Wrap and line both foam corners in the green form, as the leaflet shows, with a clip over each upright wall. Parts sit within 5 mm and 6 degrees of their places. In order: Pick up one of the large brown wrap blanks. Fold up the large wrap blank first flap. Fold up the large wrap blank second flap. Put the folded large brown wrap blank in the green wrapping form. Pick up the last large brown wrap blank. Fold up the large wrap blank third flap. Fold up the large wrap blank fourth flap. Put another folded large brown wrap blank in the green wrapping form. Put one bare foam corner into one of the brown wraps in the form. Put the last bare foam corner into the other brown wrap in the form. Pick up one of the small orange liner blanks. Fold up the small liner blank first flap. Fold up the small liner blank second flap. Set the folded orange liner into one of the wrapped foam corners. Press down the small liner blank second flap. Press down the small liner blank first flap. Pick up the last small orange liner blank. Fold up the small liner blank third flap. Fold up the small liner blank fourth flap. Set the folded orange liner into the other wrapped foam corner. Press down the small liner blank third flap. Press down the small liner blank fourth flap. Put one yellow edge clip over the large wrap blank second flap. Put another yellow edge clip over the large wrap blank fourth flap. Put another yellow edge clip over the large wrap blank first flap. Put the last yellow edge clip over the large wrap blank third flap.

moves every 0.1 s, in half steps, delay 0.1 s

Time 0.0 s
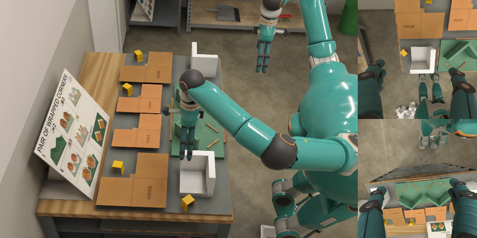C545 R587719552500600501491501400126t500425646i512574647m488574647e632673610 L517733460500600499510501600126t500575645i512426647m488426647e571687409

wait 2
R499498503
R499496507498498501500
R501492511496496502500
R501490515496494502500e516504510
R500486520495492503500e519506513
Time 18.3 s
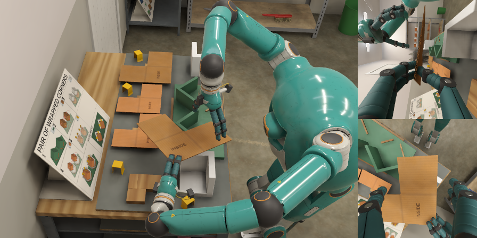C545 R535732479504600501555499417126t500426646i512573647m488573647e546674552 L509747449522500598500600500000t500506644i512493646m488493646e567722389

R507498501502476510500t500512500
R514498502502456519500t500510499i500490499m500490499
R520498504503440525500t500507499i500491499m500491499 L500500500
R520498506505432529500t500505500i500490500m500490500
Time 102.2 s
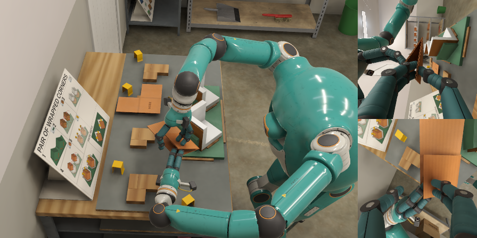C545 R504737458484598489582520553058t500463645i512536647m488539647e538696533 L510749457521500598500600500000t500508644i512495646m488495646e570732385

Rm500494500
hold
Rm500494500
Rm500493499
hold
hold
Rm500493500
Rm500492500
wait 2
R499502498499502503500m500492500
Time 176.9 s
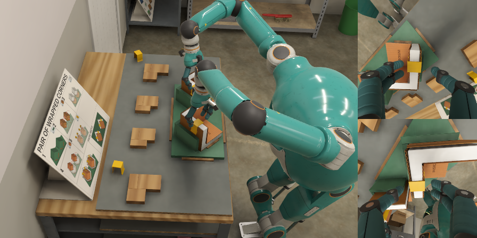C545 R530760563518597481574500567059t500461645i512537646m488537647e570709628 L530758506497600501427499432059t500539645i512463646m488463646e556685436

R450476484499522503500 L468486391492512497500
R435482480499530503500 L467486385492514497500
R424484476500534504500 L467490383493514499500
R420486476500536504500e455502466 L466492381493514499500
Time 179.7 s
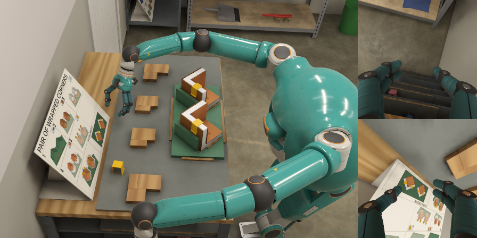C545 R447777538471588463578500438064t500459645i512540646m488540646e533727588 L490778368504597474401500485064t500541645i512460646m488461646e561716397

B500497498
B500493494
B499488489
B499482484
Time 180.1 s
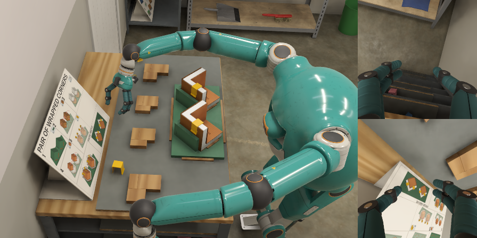C545 R447777544470588464577500436064t500459645i512540646m488540646e534727592 L487778373503597474401500486064t500541645i512460646m488461646e559716401

B499477481
B499474478
B499471475
B498468472
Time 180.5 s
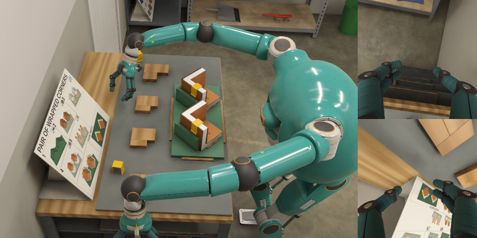C545 R449777565468588465573500432064t500459645i512540646m488540646e538727605 L479778391502597474400500492064t500541645i512460646m488461646e553716412

B498466470
B498464469
B498463468
B498464469
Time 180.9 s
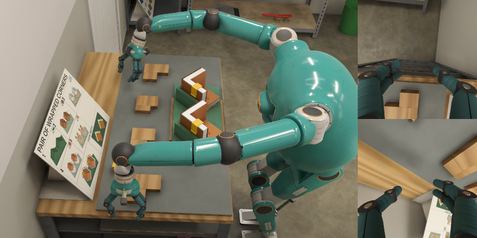C545 R454777597465588469567500425064t500459645i512540646m488540646e546727628 L468778421500597474400500501064t500541645i512460646m488461646e544716435

B498465470
B498467471
B498469473
B498472475
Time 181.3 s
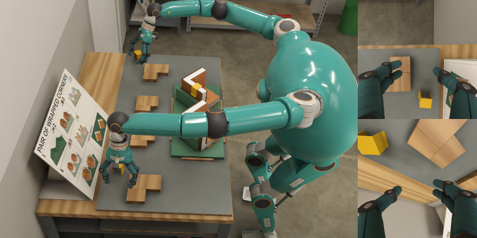C545 R463777632462588472559500419064t500459645i512540646m488540646e560727657 L460778456497597474401500511064t500541645i512460646m488461646e536716465

B499475479
B499480482
B499485486
B499489490
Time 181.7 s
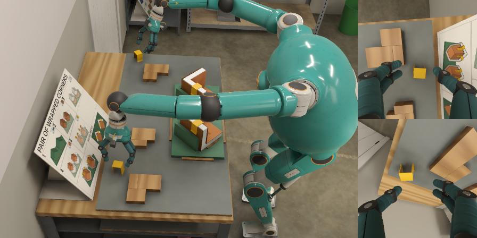C545 R470777650461588474554500416064t500459645i512540646m488540646e566727668 L457778474496596474401500517064t500541645i512460646m488461646e534716477

B500494495
hold
R499500498
hold
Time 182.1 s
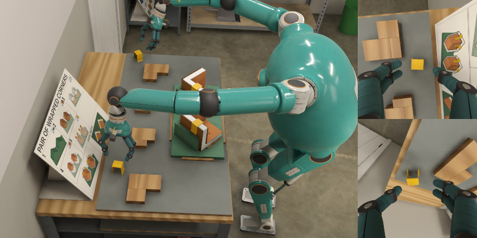C545 R471777654460588475553500415064t500459645i512540646m488540646e569727672 L456778479495597474402500518064t500541645i512460646m488461646e533716483

hold
hold
hold
hold
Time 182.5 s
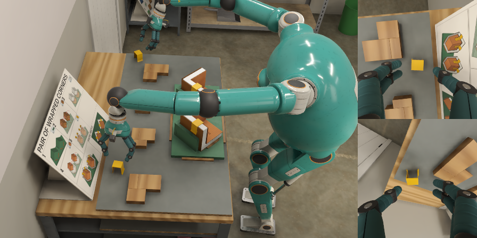C545 R471777654460588475553500415064t500459645i512540646m488540646e569727672 L456778478495597474402500518064t500541645i512460646m488461646e533716482

R484500499
R468500498
R462500494
R465500497
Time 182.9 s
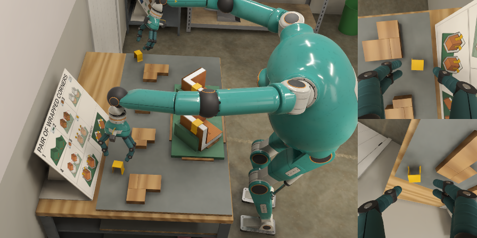C545 R466777653460588474553500416064t500459645i512540646m488540646e564728665 L456778478495597474402500518064t500541645i512460646m488461646e533716482

R479500499
hold
hold
hold
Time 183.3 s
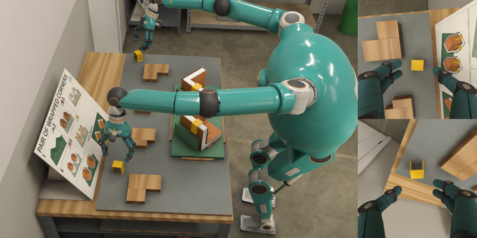C545 R463777653460588475553500415064t500459645i512540646m488540646e561728660 L456778478495597474402500518064t500541645i512460646m488461646e533716482

R497514499t500504500i500496500m500496500 L499514498t500496500i500504500m500504500
R496530497502502499500t500512500i500488500m500488500 L496530497t500488500i500512500m500512500
R496552497 L496552497500498500500
R497562499500502500500t500512500i500488500m500488500 L496562497t500488500i500512500m500512500
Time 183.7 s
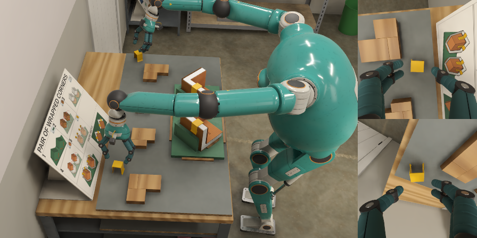C545 R463781653460588476553500415052t500465645i512534646m488534647e560729659 L455782478495597475402500518052t500535645i512466646m488466646e532718483

R499556498t500511500i500489500m500488500 L499556498t500488500i500511500m500512500
R500536500t500511500i500489500m500489500 L499538498t500489500i500511500m500510500
R500518500t500503500i500498500m500497500 L500518500t500497500i500502500m500503500
Rt500507498i500496499m500495498 Lt500494497i500504498m500505498
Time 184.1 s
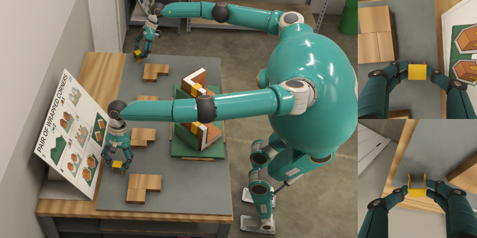C545 R463791653460588475552500415031t500475646i512524647m488523647e560735658 L455792478495597475401500517031t500524646i512476647m488477647e532724484

Rt500511495i500492497m500491496 Lt500489495i500508497m500508497
Rt500512496m500491497 Lt500488496
Rt500513496i500490497m500489497 L500502500t500488496i500509498m500510497
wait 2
R500498500 L500498500
R500484500 L500484500
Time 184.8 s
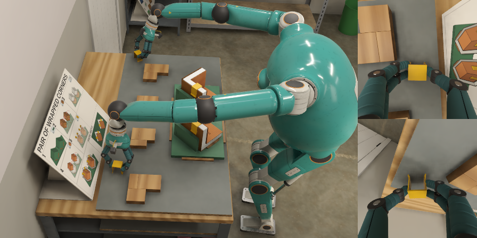C545 R463792653460588476552500415030t500476645i512523646m488523646e560735657 L455793478495597475401500517030t500524645i512477646m488477646e531724484

R502464499 L501464502
R512436488 L512440507500504500500
R525418477500498500500 L526420518502508499500
R540404463500494500500 L543406530502514499500
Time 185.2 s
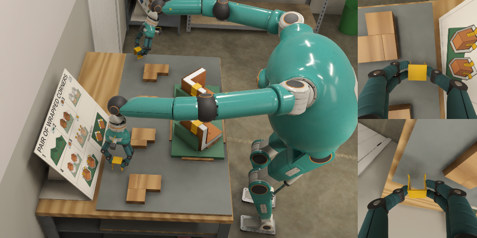C545 R464782651460588476552500415030t500476645i512523646m488523646e563728664 L457783479495597474402500519030t500524645i512477646m488477646e534715479

R552402451500492500500 L555402542502520499500
R558402444500492500500 L563402545502522499500
R562408440497492499500 L568406550502522499500
R573428430497492499500 L578428558501522497500
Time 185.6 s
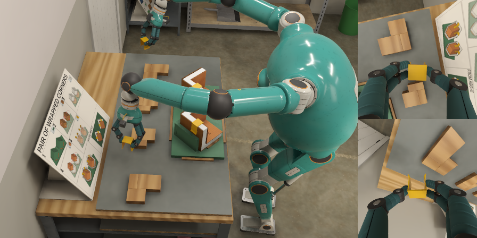C545 R474763642461588475556501417030t500476645i512523646m488523646e569720672 L468764487492597476405499532030t500524645i512477646m488477646e541704469

R584454420499492498500 L590452568501522497500e536460469
R588478414499492498500 L597476574501522497500
R592492410499492498500 L602492575501522497500
R592498410499492498500 L603500577501522497500
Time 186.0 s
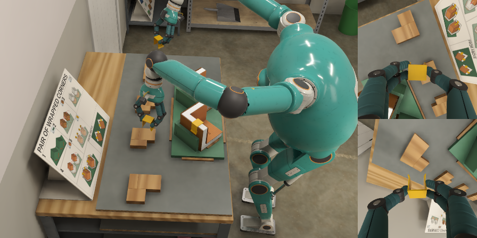C545 R492752625462588472560501420030t500476645i512523646m488523646e577713679 L486753500488597478412500547030t500524645i512477646m488477646e549695462

R594500409497492499500e512486507 L603502577501522497500
R594500409497492499500e504482498 L603500577500520500500
R592500410499490498500e497482493 L603500577500520500500
R589502413499490498500 L600502575501520497500
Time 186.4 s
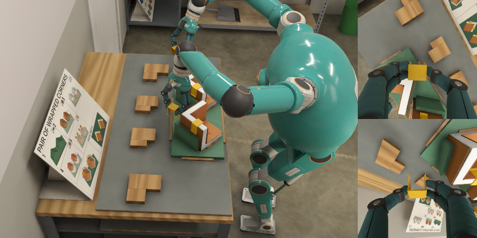C545 R512752605464588470564501424030t500476645i512523646m488523646e580710680 L509752517484597480421499561030t500524645i512477646m488477646e551692461

R582498421 L591500570501520497500
R561502442499496498500 L567504552499514498500
R537498462 L542502533499508498500
R518502482499496498500 L518500516501504497500
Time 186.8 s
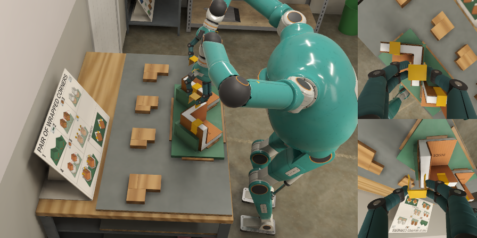C545 R529752589465588469568501427030t500476645i512523646m488523646e576707677 L528753530481596482430500571030t500524645i512477646m488477646e549688467

L504500505
R500500500
L500500500
R500502500 L500502500
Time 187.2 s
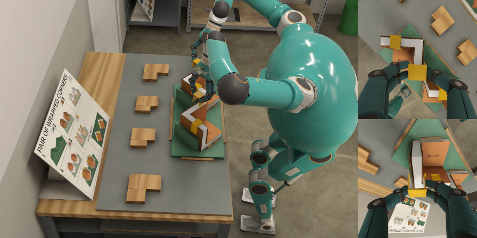C545 R532752587466588468569500428030t500476645i512523646m488523646e575707676 L530753532481597482431500572030t500524645i512477646m488477646e548688469

R499510498498500501500 L498510501500502500500
R498522496496498500500 L496520502502504499500e500502500
R498528496 L496526502
R499528498 L497526499
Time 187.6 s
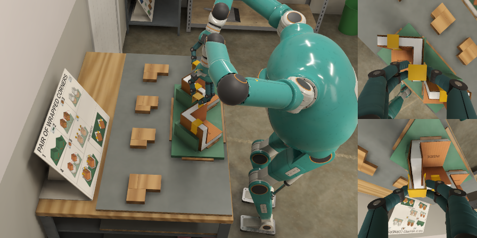C545 R532755586467588466570498428030t500476645i512523646m488523646e575709676 L530756533482597483432500573030t500524645i512477646m488477646e548688469

R499528498 L499528498
R500532500e498512501 L500532500
R500538500e498512501 L501538502
R500540500 L500540500
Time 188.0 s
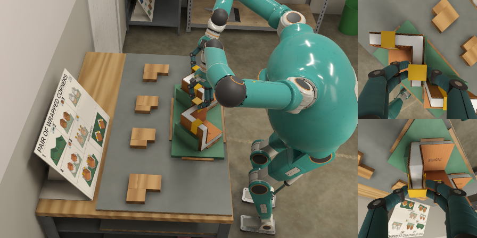C545 R531762586467588466570499428030t500476645i512523646m488523646e575712676 L530762533482597483432500573030t500524645i512477646m488477646e547690469

R502534499 L500532500
R500522500 L500520500
R500510500 L500510500
hold
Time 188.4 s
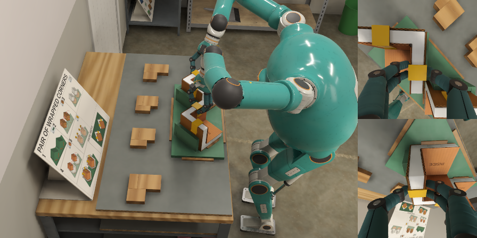C545 R531767586466588465570499428030t500476645i512523646m488523646e574715677 L530768533481597483432500574030t500524645i512477646m488477646e545693470

hold
Rt500510497i500493498m500493498 L499500498t500491498i500507499m500507499
R501504502t500503499i500498499m500498499 Lt500497500i500502500m500502500
R501502502t500499500i500501500m500501500 L500498500t500501500i500499500m500499500
R500500500t500498500i500502500m500502500 L500496500t500502500i500498500m500498500
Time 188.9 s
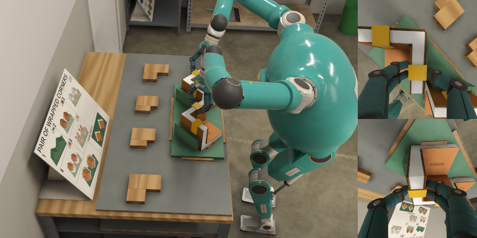C545 R532768586466588465570499428031t500476645i512524646m488523646e574715677 L530768533482597483432500574031t500525645i512476646m488477646e545693470

R500488500t500497500i500503500m500503500 L499486498t500503500i500497500m500497500
R498468501t500496500i500504500m500504500 L499472498t500504500i500496500m500496500
R500446509t500487500i500512500m500512500 L496452497t500512500i500488500m500487500
R504432522t500483500i500516500m500517500 L493436490t500516500i500484500m500483500
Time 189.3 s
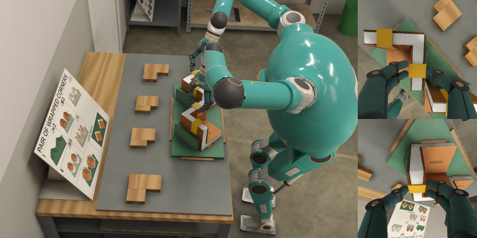C545 R531763586467588466570499428038t500472645i512527646m488527646e574714677 L530764532482597483432500573038t500528645i512473646m488473647e546692469

R509428547t500486500i500514500 L479428475t500514500e530476475
R513430569m500509500 L467428458i500491500
R516432576i500504500e572470545 L464430453
R514438571e568470536 L466436456
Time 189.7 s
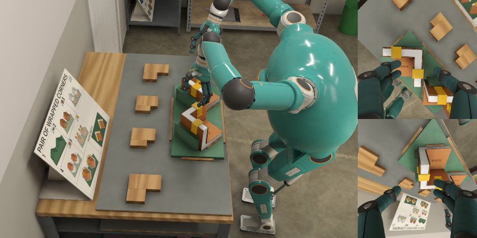C545 R534748598466588466570499428068t500457645i512541646m488542646e584707683 L525748526482597484432500573068t500543645i512458646m488458647e552688463

R510456553e548480522 L475454470
R506474532e527498516 L484476481
R501486515e512498506 L491488491
hold
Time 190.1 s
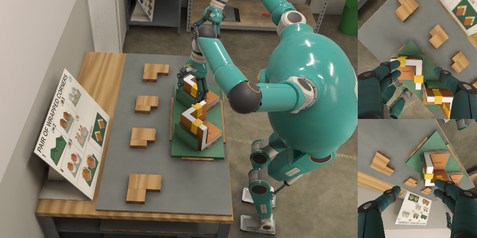C545 R536739608466588465570498429069t500456645i512542646m488542646e595703689 L520739520482597484432500573069t500544645i512457646m488457646e556687459

L500500500
R500500500
hold
hold
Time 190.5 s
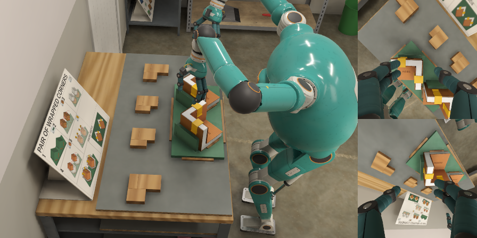C545 R536739608467588466570498429069t500456645i512542646m488542646e595703689 L520739520482597483432500573069t500544645i512457646m488457646e556687459

hold
hold
hold
hold
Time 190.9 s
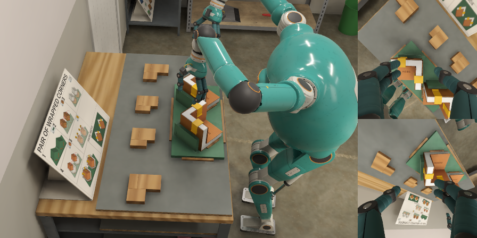C545 R536739608467588466570499428069t500456645i512542646m488542646e595703689 L520739520482597483432500573069t500544645i512457646m488457646e556687459

done
